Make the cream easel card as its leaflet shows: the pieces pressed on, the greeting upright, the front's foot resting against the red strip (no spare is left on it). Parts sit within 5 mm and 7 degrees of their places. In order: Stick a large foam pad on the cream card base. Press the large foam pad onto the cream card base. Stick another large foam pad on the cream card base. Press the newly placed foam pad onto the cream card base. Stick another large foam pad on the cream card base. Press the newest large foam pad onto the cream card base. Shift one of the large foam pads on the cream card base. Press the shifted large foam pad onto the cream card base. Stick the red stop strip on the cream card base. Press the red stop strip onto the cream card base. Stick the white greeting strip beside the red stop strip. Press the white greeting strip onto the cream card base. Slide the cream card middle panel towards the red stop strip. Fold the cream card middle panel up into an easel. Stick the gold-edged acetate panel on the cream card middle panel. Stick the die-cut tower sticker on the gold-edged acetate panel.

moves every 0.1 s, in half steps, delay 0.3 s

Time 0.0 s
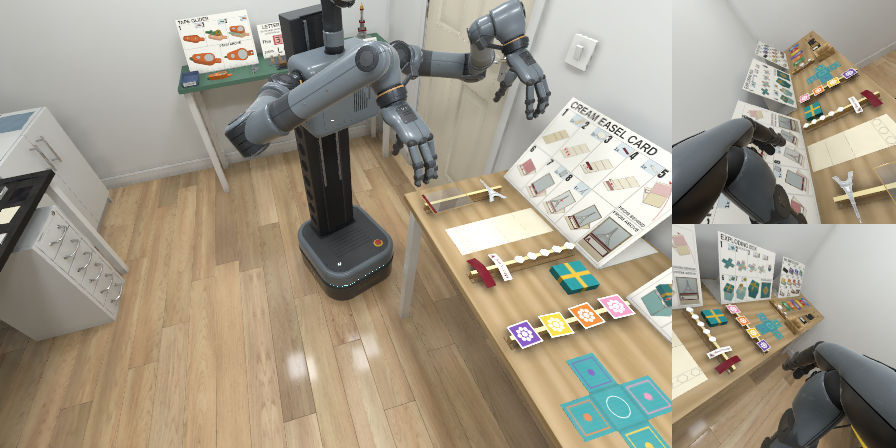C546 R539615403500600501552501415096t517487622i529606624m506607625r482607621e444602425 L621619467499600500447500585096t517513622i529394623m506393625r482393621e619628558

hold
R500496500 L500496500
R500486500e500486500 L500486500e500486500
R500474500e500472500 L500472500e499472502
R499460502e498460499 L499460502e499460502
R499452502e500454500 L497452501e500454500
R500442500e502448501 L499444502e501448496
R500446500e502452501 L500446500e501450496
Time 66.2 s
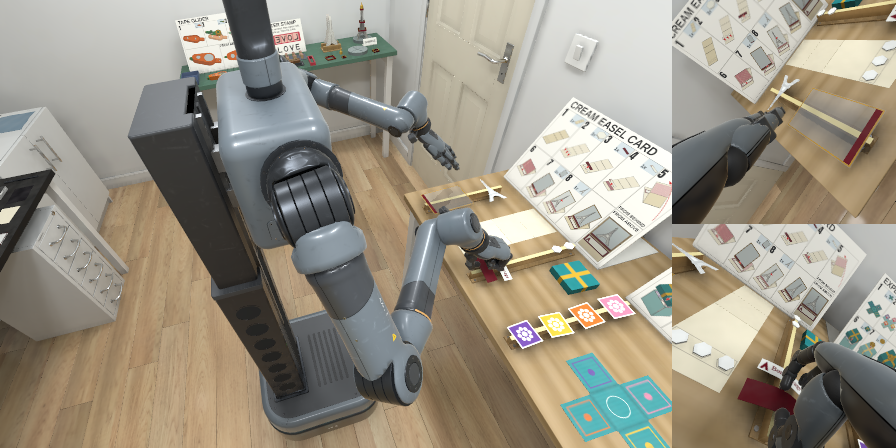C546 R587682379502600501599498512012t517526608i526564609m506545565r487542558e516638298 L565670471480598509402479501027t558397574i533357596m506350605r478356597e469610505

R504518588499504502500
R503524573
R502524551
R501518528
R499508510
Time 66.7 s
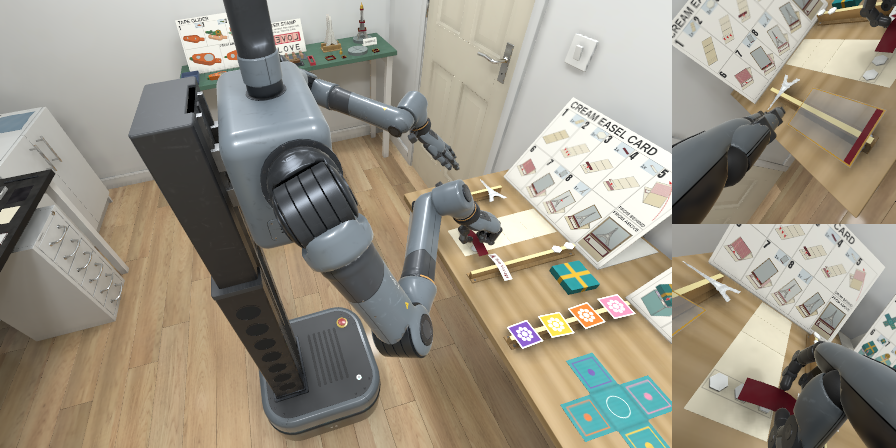C546 R588684402500600500600500508012t517526608i526564609m506545565r487542558e524642318 L565671471480598509402479501027t558397574i533357596m506350605r478356597e469610505

hold
hold
R500500500
R500506500
R500516500500498500500
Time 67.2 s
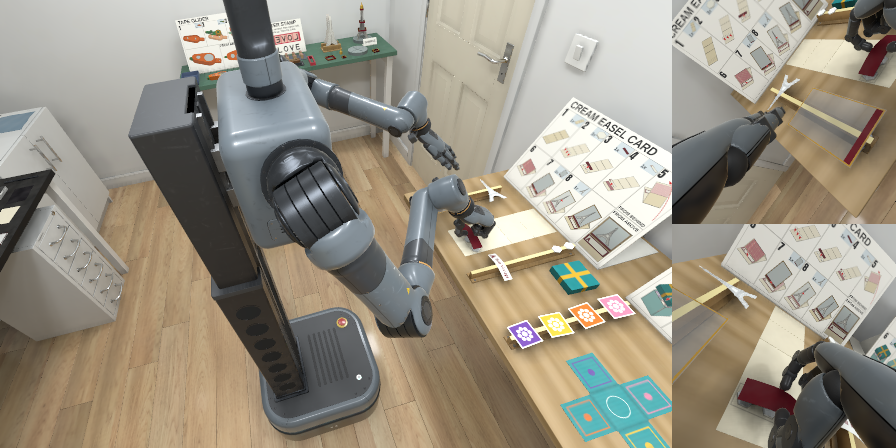C546 R588687409500600500600500508012t517526608i526564609m506545565r487542558e525643325 L566671471480598509402479501027t558397574i533357596m506350605r478356597e469610505

R501522498500496500500
R503524499
R502522501500498500500
R500518500500498500500
R500512500
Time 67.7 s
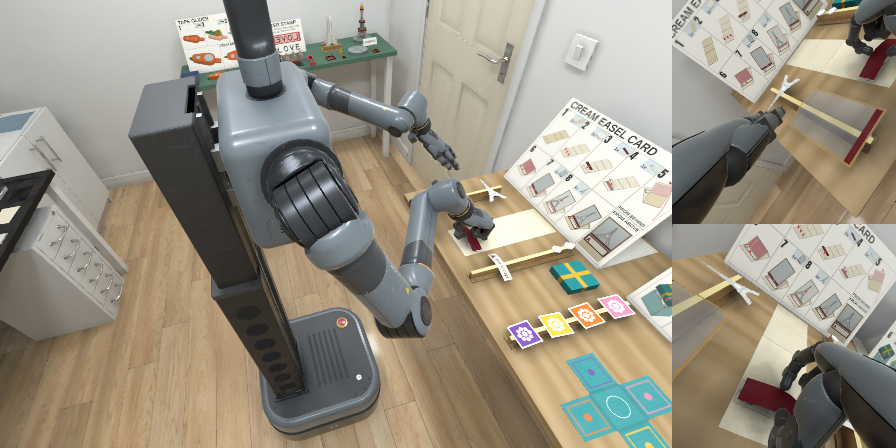C546 R588690409500600500600500509012t517526608i526564609m506545565r487542558e525643325 L565671471480598509402479501027t558397574i533357596m506350605r478356597e469610505

R501506498500498500500
hold
R500504500500500500500t500503499i499495498
hold
hold
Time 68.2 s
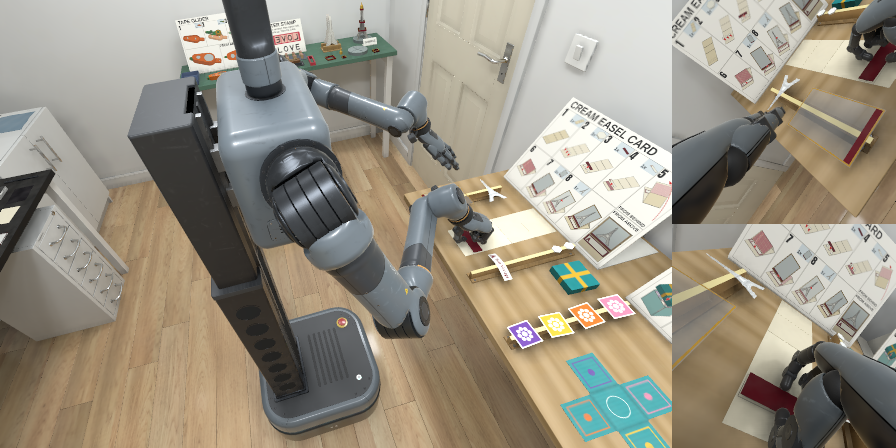C546 R589694409500600500599500511011t517527608i525564609m506545565r487542558e525643325 L565671471480598509402479501027t558397574i533357596m506350605r478356597e469610505

Rt500502499i500497499
Rt500500499i500500501
Rt500499500i500501500
Rt500498500i500502500
Rt500497501i500503500
Rt500496500i500504501
Rt500493501i501511501m500499504r500499503
Rt500496500i501512501m500499507r500499505
Ri501511501m500499507r500498506
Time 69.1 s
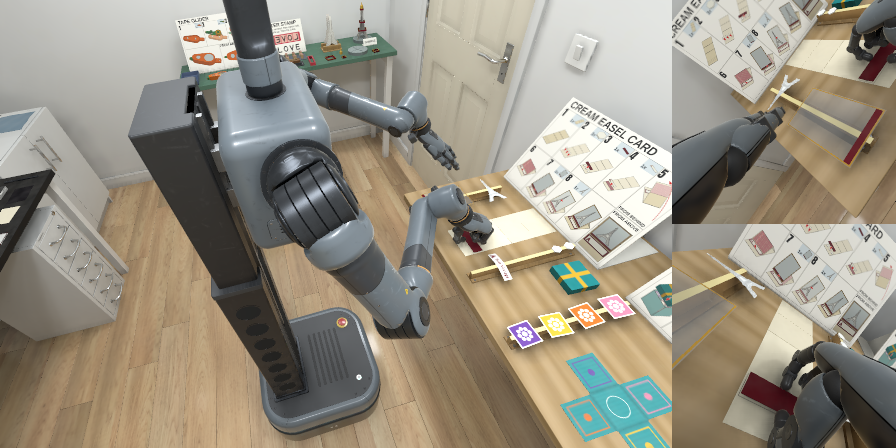C546 R589694409500600500599500511014t517524608i526564608m506545565r487542558e524643325 L565671471480598509402479501027t558397574i533357596m506350605r478356597e469610505

Ri500504500m500500506r500499505
Ri500499500r500499504
Rt501502499
Rt501504499i500496499m500500498r500500499
Rm500500497r500500497
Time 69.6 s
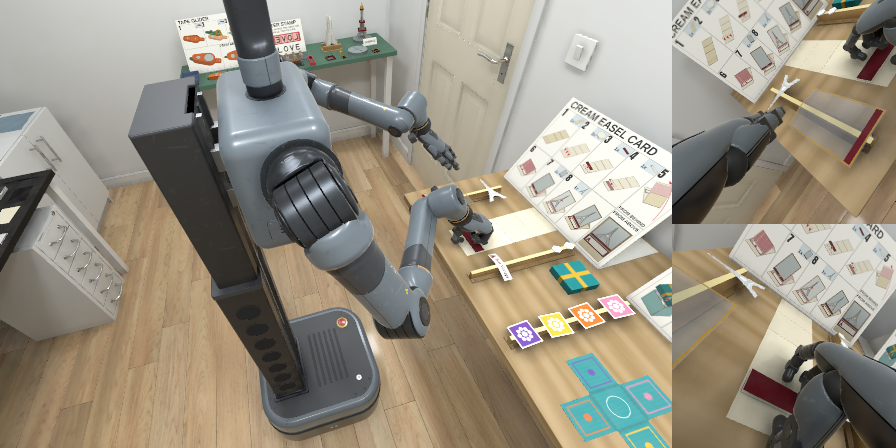C546 R589694409500600500599500511024t517520608i527576609m506544572r487540564e524643325 L565671471480598509402479501027t558397574i533357596m506350605r478356597e469610505

R498496499i500497499
R494488498t499497501i500500501m500500503r500500502
R485486495e498498487
R470494490e490502480
R468506489
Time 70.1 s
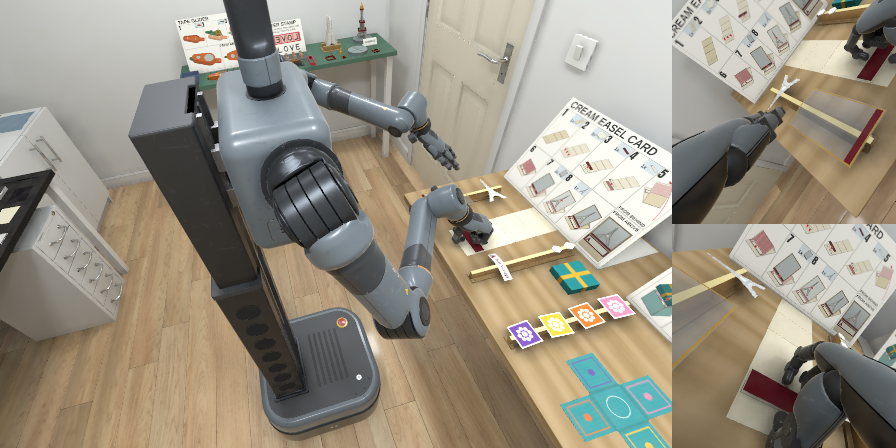C546 R588694409500600500599500511018t518523607i526572608m506544571r487540563e524643325 L566671471480598509402479501027t558397574i533357596m506350605r478356597e469610505

R479516493
R491514497
R496510499
hold
hold
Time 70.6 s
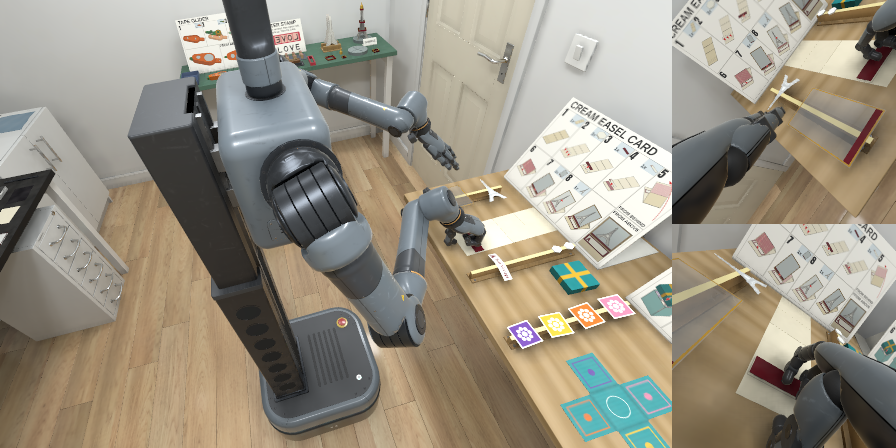C546 R583693407500600500599500511022t517520608i526573609m506544575r487540566e522644321 L565671471480598509402479501027t558397574i533357596m506350605r478356597e469610505

R501492492t500503500i500498501
R508474482t500505500i499496501
R525456464500502500500i499495500
R535450446500504500500t500500499i500499499
R544458431t501502499i500497499m500500497r500500498e511482455
R549470424499504502500t500501500i500498500m500500499r500500501e512478451
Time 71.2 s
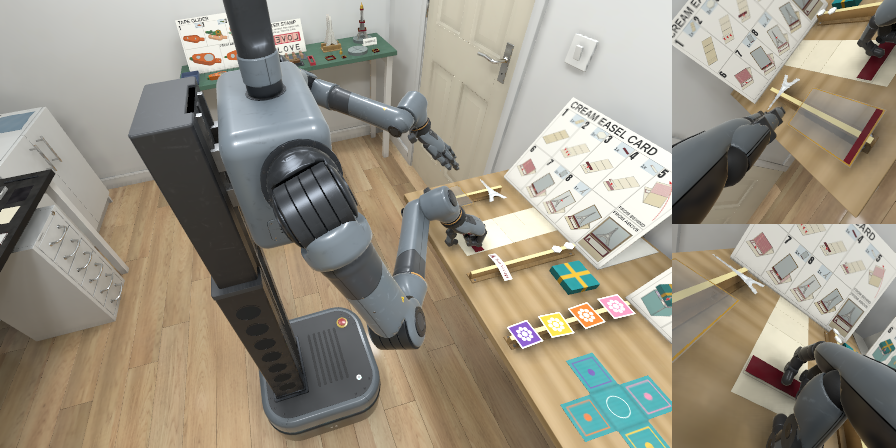C546 R583691405500600500599500511019t517522608i526572609m506544575r487540566e522644320 L565671471480598509402479501027t558397574i533357596m506350605r478356597e469610505

R548484425t500499500i500498500r500501500
R543498434t500500501m500500502r500500501
R532504449t500501500i500499500m500500501
R520504467t501504499i500497499m500500498r500500498
R510502482t500501500i500500501m500500501r500500501
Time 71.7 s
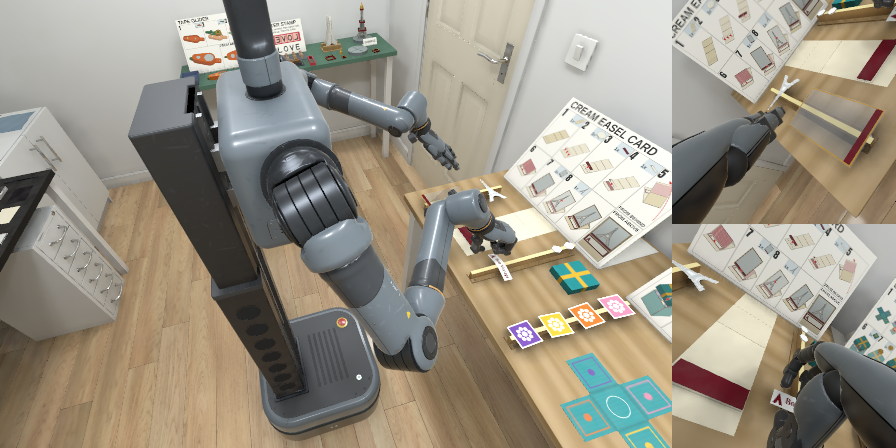C546 R595682388499600500600500508014t517525608i526567609m506544574r487540566e524639308 L566671471480598509402479501027t558397574i533357596m506350605r478356597e469610505

R504500495m500500501r500500501
Ri500502501
hold
L501500498
L506502487500506500500
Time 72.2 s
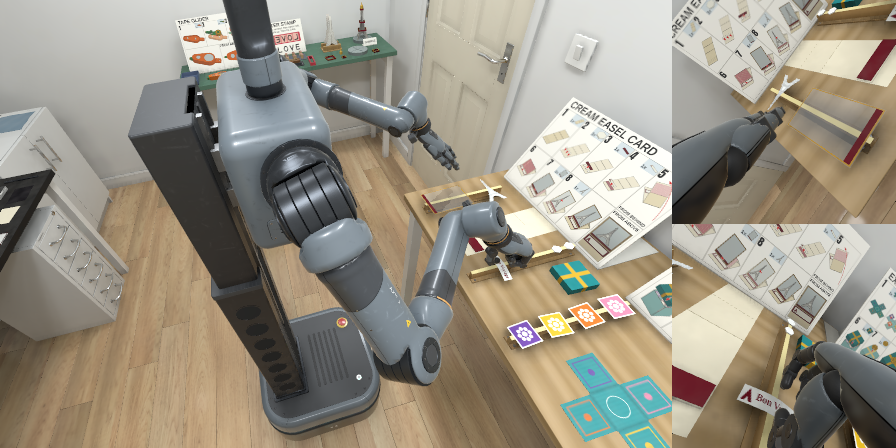C546 R600683380499600500600501508013t518526608i526566609m506544575r487540567e523637304 L565671471480598509402479501027t558397574i533357596m506350605r478356597e469610505

L512506477500512500500
L522512461500520500500
L530514447500526500500
L536518436500532500500
L541520429500534500500e556516477
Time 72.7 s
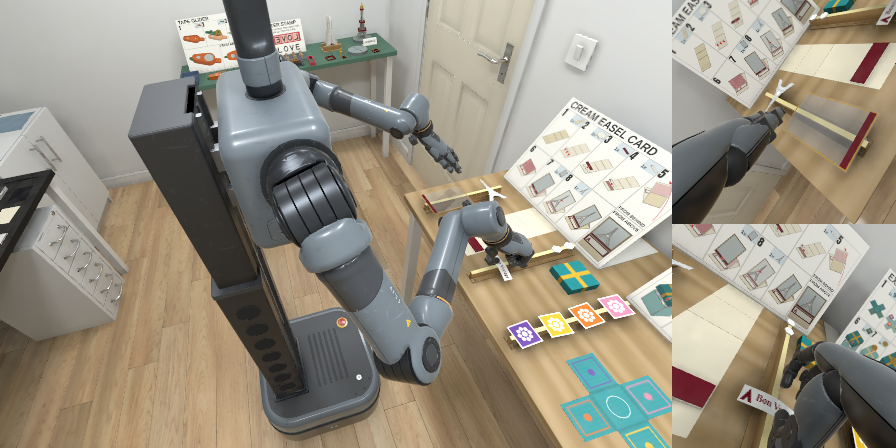C546 R600682380500600500600500508014t517525608i526567609m506544575r487540567e523637304 L567672468480597510402479507027t558397574i533357596m506350605r478356597e471611504

L541520427500536500500
L541520427501536498500
L537526426501532498500
R500500500 L532532429500524500500
L524540434498514499500
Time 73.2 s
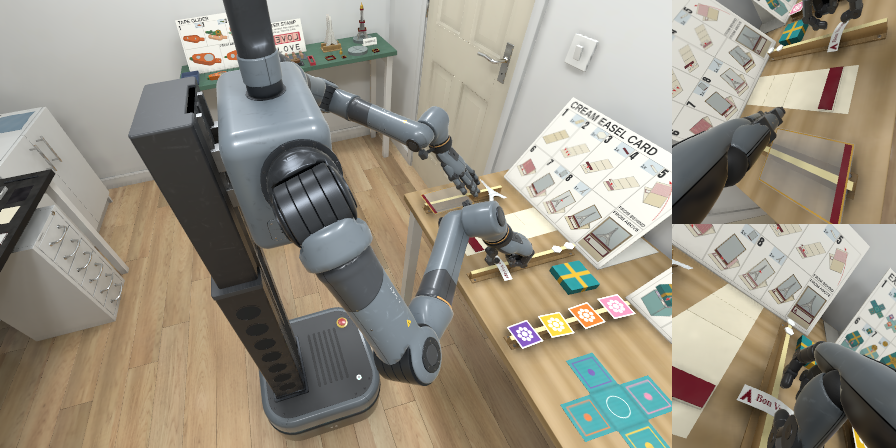C546 R600683380500600500600500508014t517525608i526567609m506544575r487540567e523637304 L577676452483597515408479533027t558397574i533357596m506350605r478356597e485616498

L517544442
L512540453
L508532463
L503524478
L499518489
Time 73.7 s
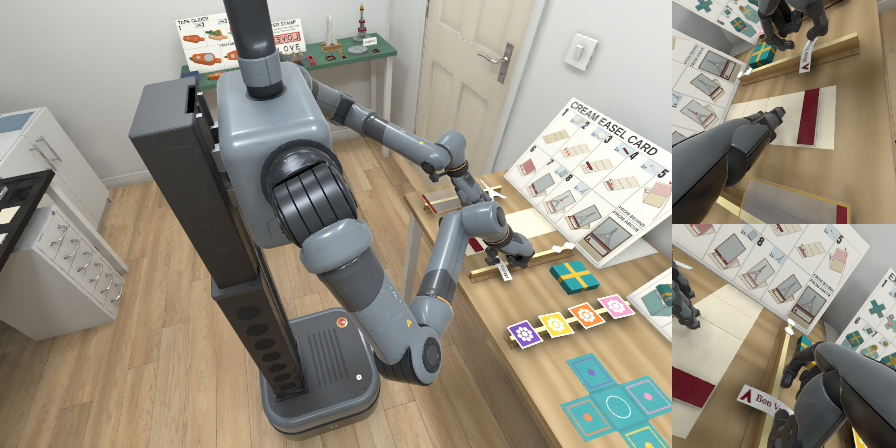C546 R600683380500600500600500508014t517525608i526567609m506544575r487540567e524637304 L585687433486597518416479550027t558397574i533357596m506350605r478356597e497622487

L491512497
L478510501
L473506504m500498497
L473502504m500498497
L482492504
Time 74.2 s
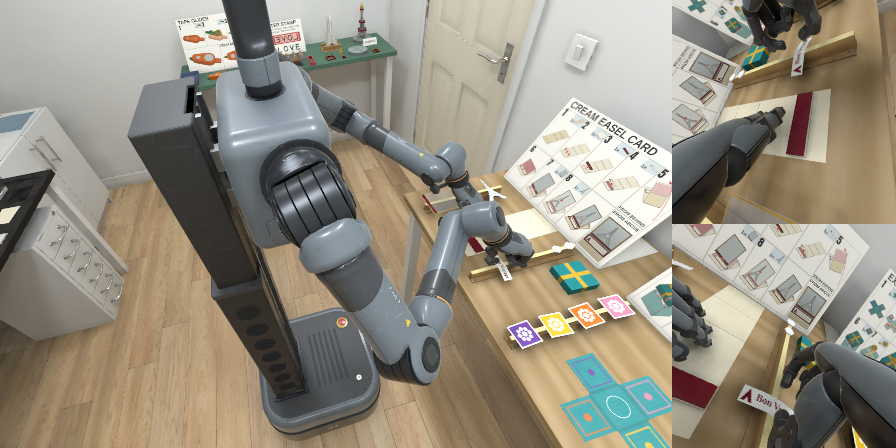C546 R600682380500600500600500508014t517525608i526567609m506544575r487540567e524637304 L585691429488598518416481550028t558397574i533357596m506348603r478356597e498625483

L492478506
L496462520m500497496
L494454538m500498497
L489452558
L486452573m500498497e473458548
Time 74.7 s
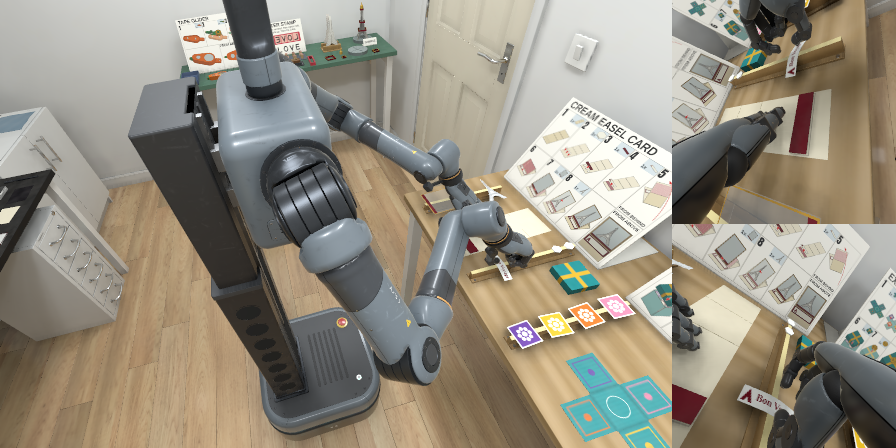C546 R600683380499600500600500508014t517525608i526567609m506544575r487540567e524637304 L581688430487598518416480550028t558397574i533357596m506348603r478356597e495625486

R499508502499504497500 L483456583m500498497
R500520500499506497500 L483464583
R498526499501508498500 L481474574m500498497
R498524499501508498500 L485478564m500496496
R500520500501506498500 L488484549
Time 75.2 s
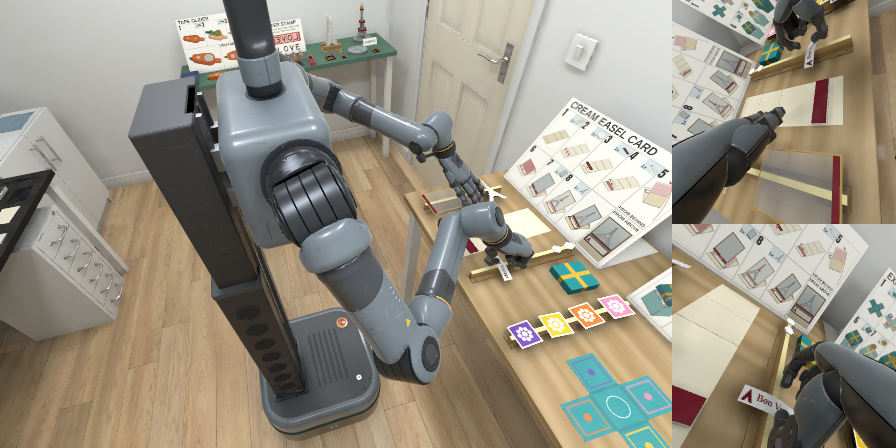C546 R600684380500600500600500506014t517525608i526567609m506544575r487540567e523638304 L577676448487598518416480550027t558397574i533357596m506349604r478356597e488616497

R500514500501504498500 L491490533m500497497
L496496518
hold
Rt500499501 Lm500499499
hold
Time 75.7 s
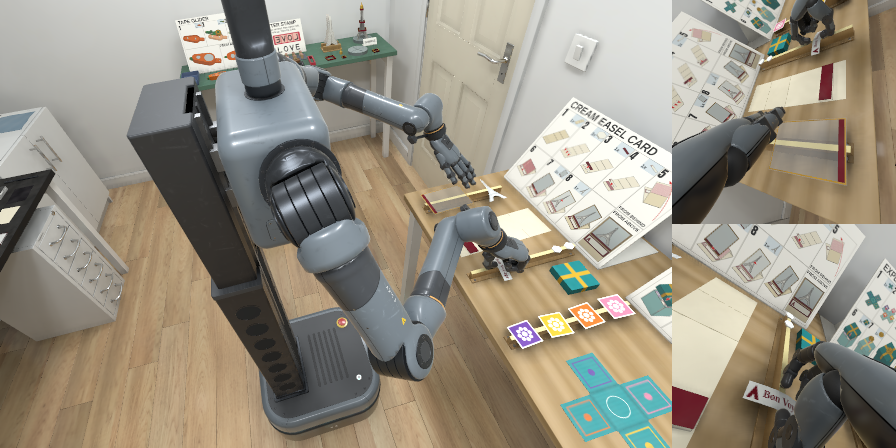C546 R600687380502600500600498501013t517526607i526567609m506544575r487540567e522639306 L573671461487598518416480550029t558397574i533357596m506346600r478356597e480608504

Rt501498501
hold
Rt501498502
L504502499
hold
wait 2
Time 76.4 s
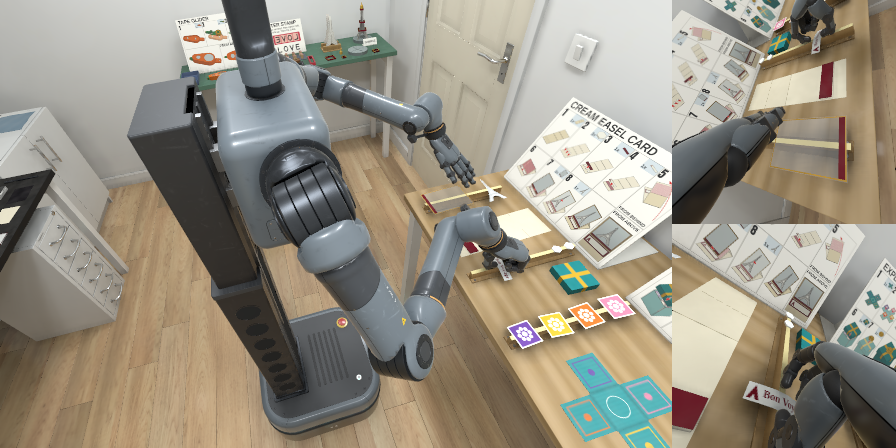C546 R600688380502600501600498500013t517525607i526567609m506544575r487540567e522639306 L574672462487597518416479550029t558397574i533357596m506345600r478356597e480608504

Rt500504501i499495500
hold
hold
Ri499495500
Ri500495500
Rt500503501i500501500
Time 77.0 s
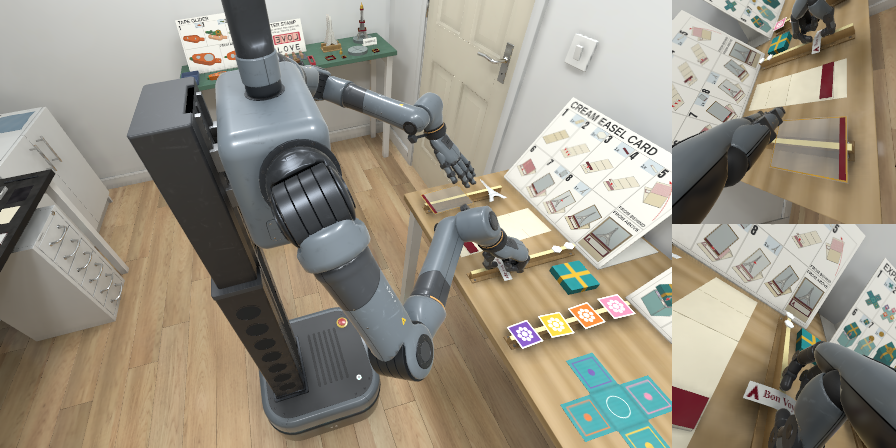C546 R600687380502600501600498501010t517527607i525563609m506544575r487540567e522639306 L574672462487597518416479550029t558397574i533357596m506345600r478356597e480608504

Rt500501501i500501500
Rt501501500i500498499m500500499r500500499
Rt501502500i500495499m500500497r500500497
Ri500495498
Rm500500497r500500497
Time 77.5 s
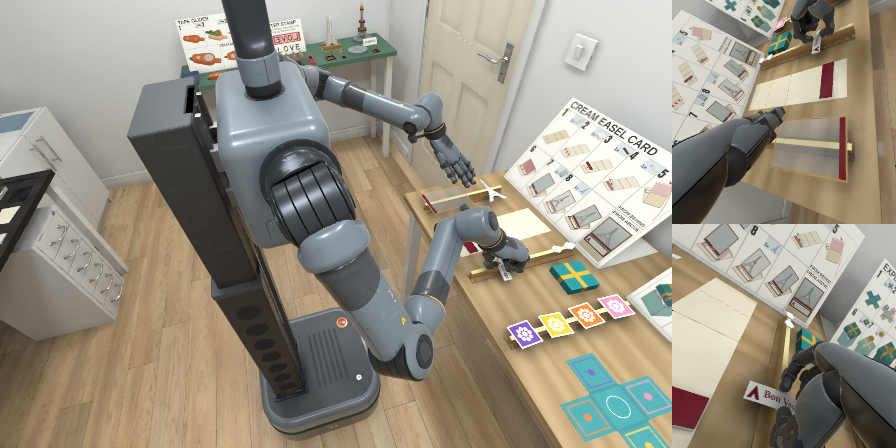C546 R600688380502600501600498500007t517529607i525562609m506544575r487540567e522639306 L574672462487597518416479550029t558397574i533357596m506345600r478356597e480608504

Rm500500497r500500497
Rm500500497r500500497
hold
R501510498m500500497r500500497
R501506498
R501500498
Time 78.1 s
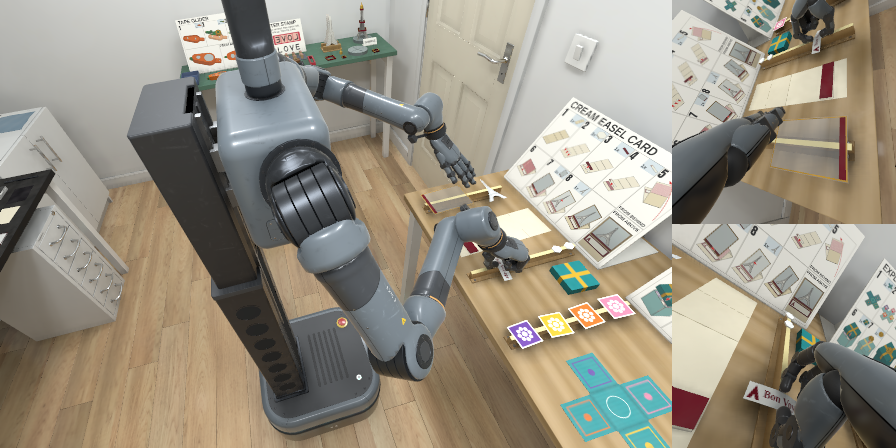C546 R600688380502600501600498501007t517529607i525561609m506544570r487540562e522639306 L574672462487597518416479550029t558397574i533357596m506345600r478356597e480608504

R501492498m500500497r500501499
R497480503e508494496
R492468512500498500500
R487470527500496500500t500504498i500495499r500501499
R478482545500494500500
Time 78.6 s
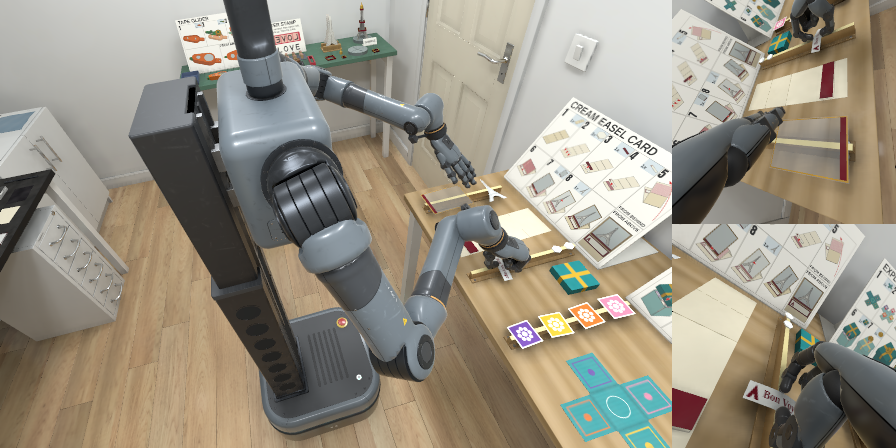C546 R600687380502600500600498500007t517528608i525561609m506544567r487541559e522639306 L574672462486597518416479550029t558397574i533357596m506345600r478356597e480608504

R468494563499492502500
R462500576499490504500
R458508581499490502500
R459518579500492500500e507510547
R466526564
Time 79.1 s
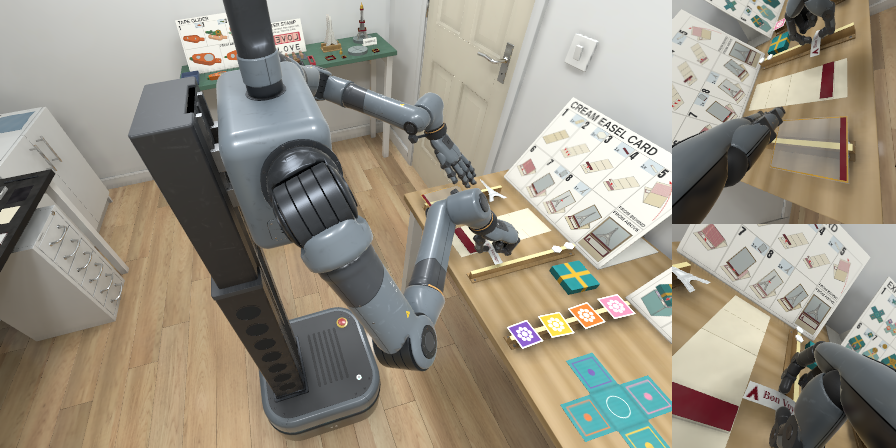C546 R594682391501600500600499506007t517529608i525560610m506544565r487542558e524640310 L574672462487597518416479550029t558397574i533357596m506345600r478356597e480608504

R478524545
R487518525
R495508509
hold
hold
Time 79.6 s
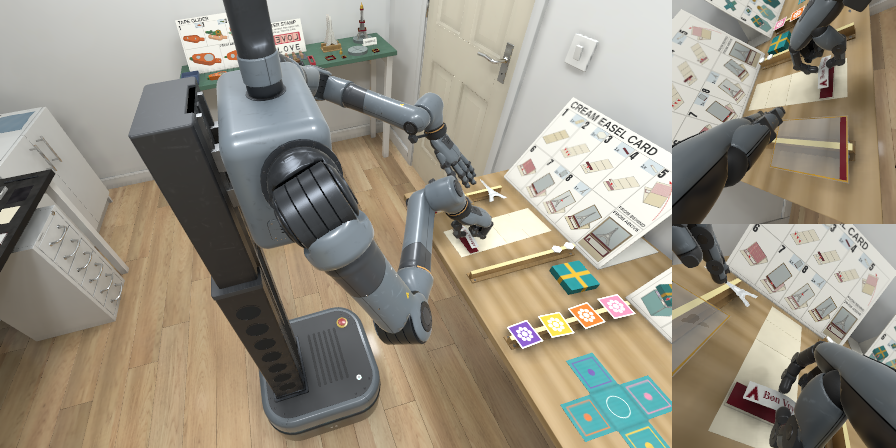C546 R586687408500600500599500510007t517529608i525560610m506544565r487542558e525643322 L574672462487597518416479550029t558397574i533357596m506345600r478356597e480608504

hold
R500510500500498500500
R500520500
R500524500499498502500
R500522500
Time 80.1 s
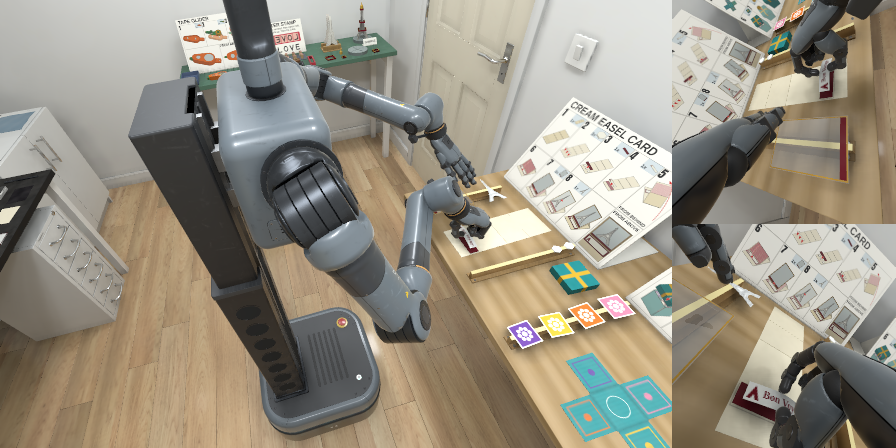C546 R585687409501600500599499510007t517529608i525560610m506544565r487542558e524643323 L574672462487597518416479550029t558397574i533357596m506345600r478356597e480608504

R502518501500498500500
R500514500
R500508500
hold
hold
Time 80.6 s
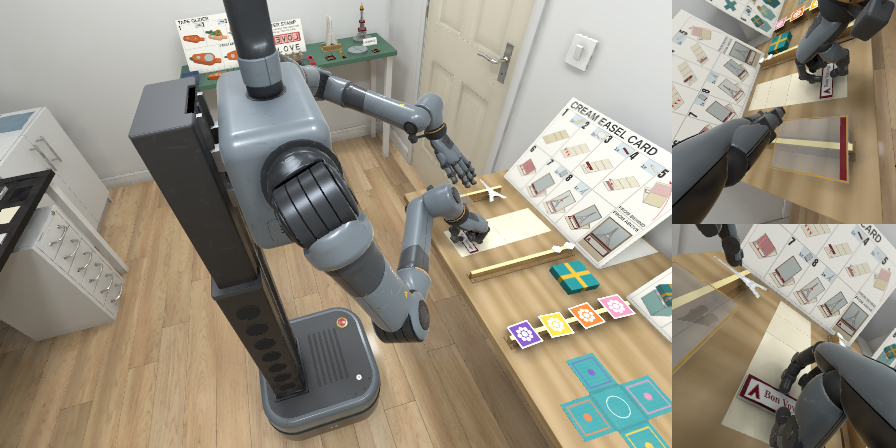C546 R586693409500600500599500512007t517529608i525560610m506544565r487542558e524643323 L574672462487597518416479550029t558397574i533357596m506345600r478356597e480608504

Rt501503499i500496498 L500500500
Rt500501500i500499500
Rt500499500i500501500
Rt500498500i500502500
Rt500497500i500503500
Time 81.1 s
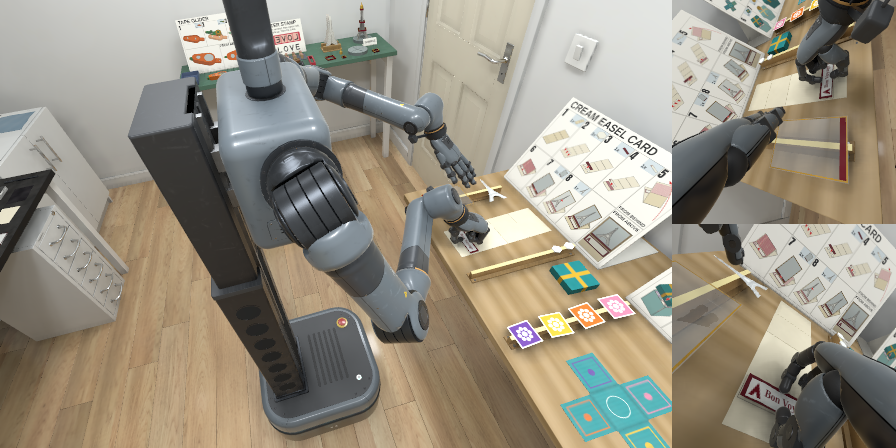C546 R586693409500600500599500512007t517529608i525560610m506544565r487542558e524643323 L574672461487597518416479550029t558397574i533357596m506345600r478356597e480608504

Rt500496500i500504500
Rt500494501i501509500m500500502r500500501
R500502500t500494500i501511500m500500505r500499505
Rt500497500i501511500m500500506r500498506
Rt501500500i500504500m500500506r500499506
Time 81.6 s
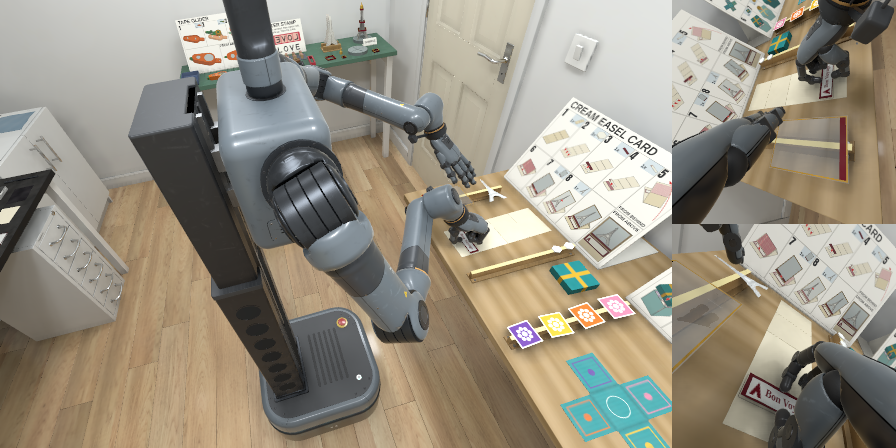C546 R586693409500600500599500512011t517525607i525563609m506544565r487542558e524643323 L574672462487597518416479550029t558397574i533357596m506345600r478356597e480608504

Rt500501500i500499500m500500505r500499504
Rr500500503
Ri500498500m500500502
Ri500499500m500500501
R500498500i500499500
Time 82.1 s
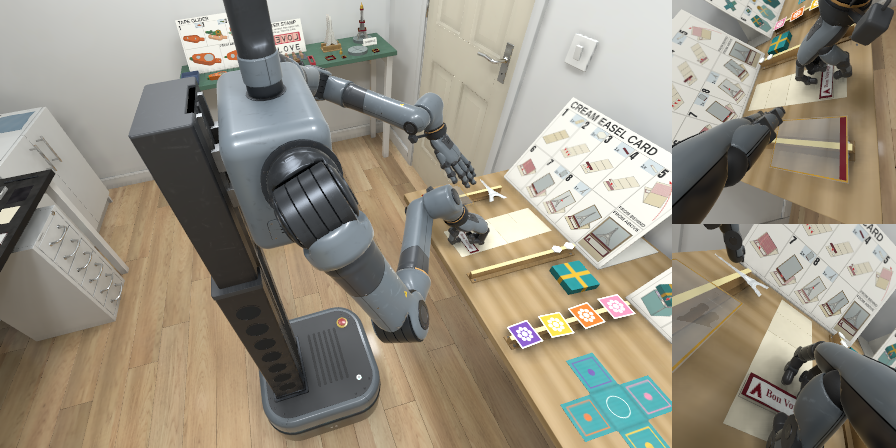C546 R586694409500600500599500512019t517522608i526572609m506544573r487540565e524643323 L574672462487597518416479550029t558397574i533357596m506345600r478356597e480608504

R496492499
R491486497
R480492491
R470504488
R476514490
R487516496
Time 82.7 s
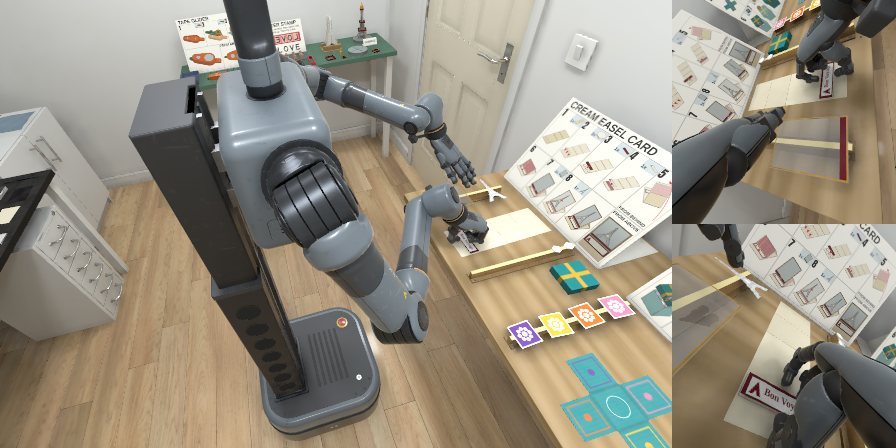C546 R584692408500600500599500512018t517522608i526570609m506544575r487540566e523644323 L574672462486597518416479550029t558397574i533357596m506345600r478356597e480608504

R496512499
hold
hold
R498496499i500500502e506496496
R499480497
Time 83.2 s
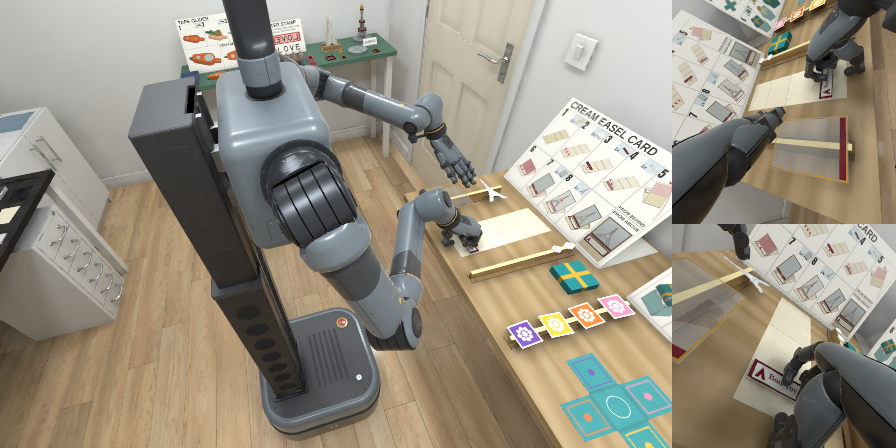C546 R580694407501600500599499512018t517522608i526570608m506544575r487540566e520645320 L574672462487597518416479550029t558397574i533357596m506345600r478356597e480608504

R508460488501500503500
R519448475504502506500
R534448455507504511500i500500499
R548452440510506514500
R553454431510508514500e516480459
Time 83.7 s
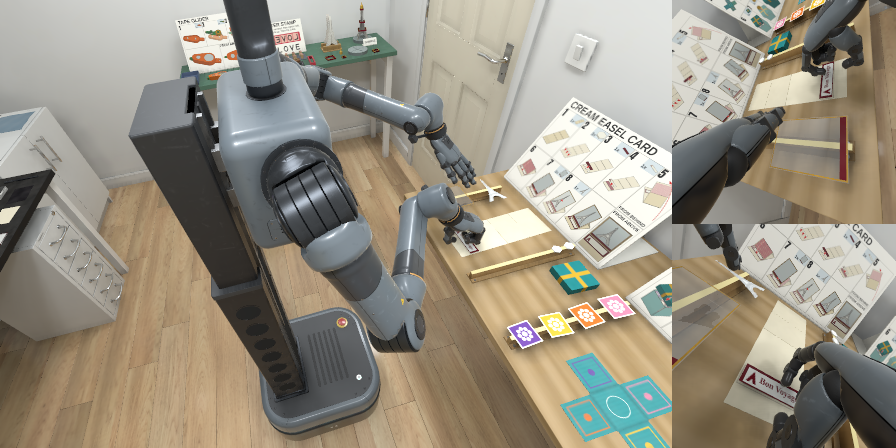C546 R581688405499600501599501512018t517522608i526570610m506544575r487540566e521644319 L574672462486597518416479550029t558397574i533357596m506345600r478356597e480608504

R553454429509508516500
R553452431509506516500
R552454433510506514500
R548458440509506511500
R539466448507506511500
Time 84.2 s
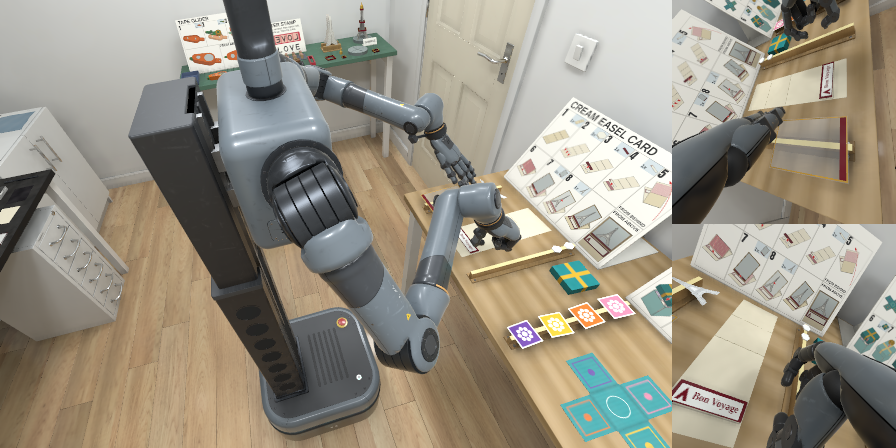C546 R594675389486599510599513506018t517522608i526570609m506544575r487540566e524640309 L574672462487597518416479550029t558397574i533357596m506345600r478356597e480608504

R530474461506504508500
R521482475503502505500
R511490487501502503500
hold
hold
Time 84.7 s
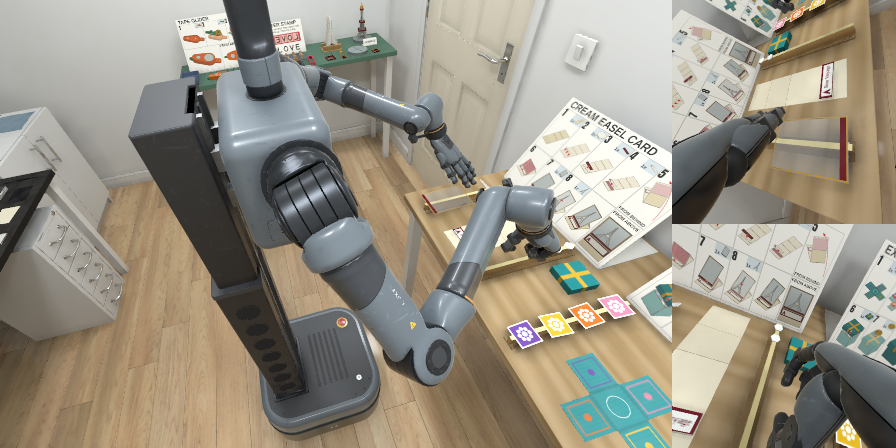C546 R604666376477596518597522504018t517522608i526570609m506544575r487540566e528635304 L574672462487597518416479550029t558397574i533357596m506345600r478356597e480608504

hold
Rt500500501i500501502m500500501
Rt500495508i501508510m500501512
Rt500482515i502522516m500510532
Rt500470513i502529512m500538546
Rt500472507i502524505m500560537
Ri501512500m500554519
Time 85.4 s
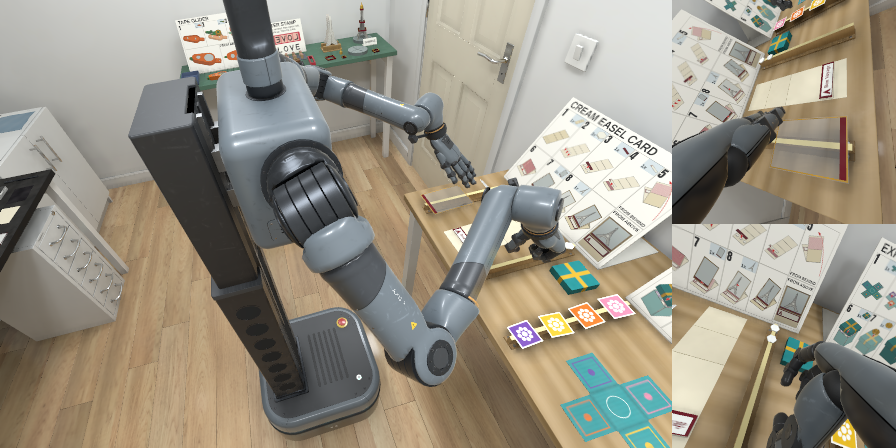C546 R605665374477596518597523503019t517522608i526571610m506544575r487540566e528635304 L574672462487597518416479550029t558397574i533357596m506345600r478356597e480608504

Rm500528502
Rt500497499i500503499m500511499
hold
L501500496500498500500
L503502486500494500500
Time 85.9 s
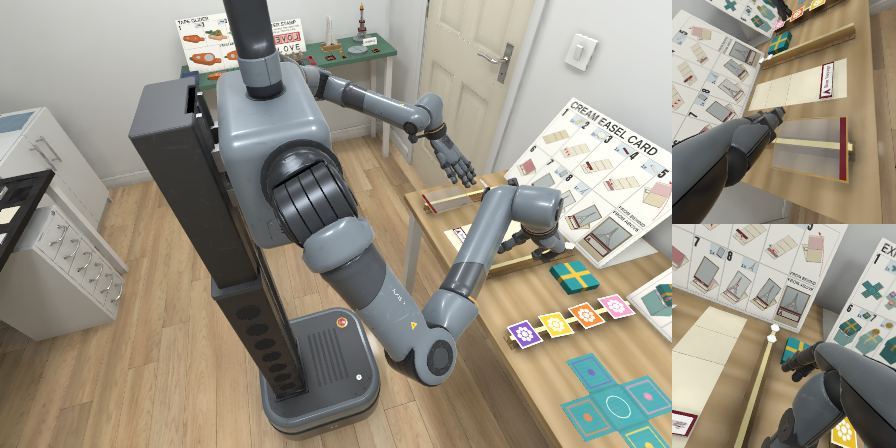C546 R605665375477596518597523503096t517489623i529603624m506603625r487540566e528635304 L574672462487597518416479550029t558397574i533357596m506345600r478356597e480608504

L504504474500490500500
L510506459500482500500
L515508444500476500500
L517510432500470500500
L517510425503468499500
